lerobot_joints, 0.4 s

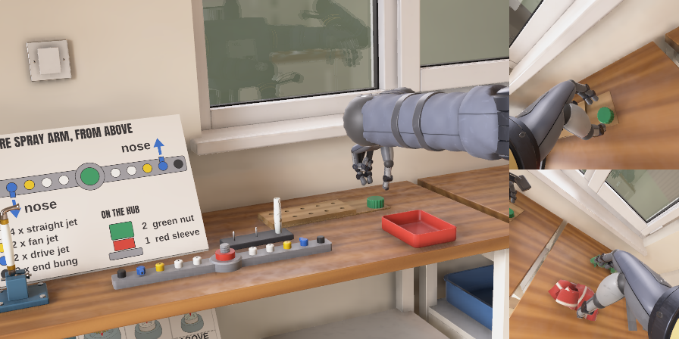R joints 86 40 -62 108 -119 98 -122, 559 -155 1052, 0 0 -100, 100 0 0, 96, tips 15 -12 123, 21 106 124, 4 106 125, -13 107 122, -28 104 102. L joints 83 27 -88 62 52 -68 66, 735 220 865, 0 0 -100, -92 -39 0, 50, tips 15 -14 124, 24 -79 126, 6 -80 125, -10 -40 66, -21 -39 59. Torso joints 618. Base. Camera -806 761 1314, 96 -16 -24, -18 -98 -6
{"right_j1.pos": 86.5, "right_j2.pos": 39.9, "right_j3.pos": -61.9, "right_j4.pos": 108.1, "right_j5.pos": -118.8, "right_j6.pos": 98.4, "right_j7.pos": -121.7, "right_grip.pos": 100, "right_thumb_x.pos": 15.0, "right_thumb_y.pos": -12.0, "right_thumb_z.pos": 123.1, "right_index_x.pos": 21.1, "right_index_y.pos": 105.6, "right_index_z.pos": 124.2, "right_middle_x.pos": 4.0, "right_middle_y.pos": 106.3, "right_middle_z.pos": 125.3, "right_ring_x.pos": -12.5, "right_ring_y.pos": 106.7, "right_ring_z.pos": 121.6, "right_little_x.pos": -28.1, "right_little_y.pos": 104.4, "right_little_z.pos": 102.2, "left_j1.pos": 83.3, "left_j2.pos": 26.9, "left_j3.pos": -88.3, "left_j4.pos": 62.5, "left_j5.pos": 52.0, "left_j6.pos": -68.5, "left_j7.pos": 65.9, "left_grip.pos": 52, "left_thumb_x.pos": 14.6, "left_thumb_y.pos": -14.1, "left_thumb_z.pos": 124.5, "left_index_x.pos": 24.0, "left_index_y.pos": -78.7, "left_index_z.pos": 125.6, "left_middle_x.pos": 6.1, "left_middle_y.pos": -79.7, "left_middle_z.pos": 125.2, "left_ring_x.pos": -9.7, "left_ring_y.pos": -40.2, "left_ring_z.pos": 65.8, "left_little_x.pos": -21.0, "left_little_y.pos": -39.1, "left_little_z.pos": 59.3, "t1.pos": 618.5, "forward.pos": 0.0, "left.pos": 0.0, "turn_left.pos": 0.0}

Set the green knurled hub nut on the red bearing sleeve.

{"right_j1.pos": 86.5, "right_j2.pos": 39.9, "right_j3.pos": -61.9, "right_j4.pos": 108.0, "right_j5.pos": -118.8, "right_j6.pos": 98.4, "right_j7.pos": -121.7, "right_grip.pos": 100, "right_thumb_x.pos": 14.9, "right_thumb_y.pos": -12.0, "right_thumb_z.pos": 123.1, "right_index_x.pos": 21.1, "right_index_y.pos": 105.6, "right_index_z.pos": 124.3, "right_middle_x.pos": 3.9, "right_middle_y.pos": 106.3, "right_middle_z.pos": 125.3, "right_ring_x.pos": -12.6, "right_ring_y.pos": 106.7, "right_ring_z.pos": 121.6, "right_little_x.pos": -28.2, "right_little_y.pos": 104.3, "right_little_z.pos": 102.2, "left_j1.pos": 81.7, "left_j2.pos": 26.8, "left_j3.pos": -88.7, "left_j4.pos": 62.2, "left_j5.pos": 50.3, "left_j6.pos": -67.0, "left_j7.pos": 67.0, "left_grip.pos": 52, "left_thumb_x.pos": 14.6, "left_thumb_y.pos": -13.8, "left_thumb_z.pos": 124.5, "left_index_x.pos": 23.7, "left_index_y.pos": -78.2, "left_index_z.pos": 125.6, "left_middle_x.pos": 6.0, "left_middle_y.pos": -79.3, "left_middle_z.pos": 125.9, "left_ring_x.pos": -9.8, "left_ring_y.pos": -40.3, "left_ring_z.pos": 65.6, "left_little_x.pos": -20.8, "left_little_y.pos": -39.1, "left_little_z.pos": 59.3, "t1.pos": 618.4, "forward.pos": 0.1, "left.pos": 0.0, "turn_left.pos": 0.0}
